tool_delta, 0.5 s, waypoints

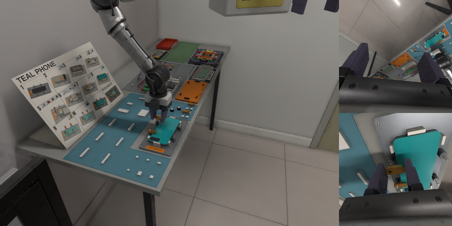R -44 555 796, 0 100 0, 94 0 -35, 35. L 383 122 674, 0 100 0, -97 0 -24, 94. Base. Camera 1413, 0 56 83, 100 0 0

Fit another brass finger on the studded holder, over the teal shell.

R500500505500500500494 L500500500 B500500500
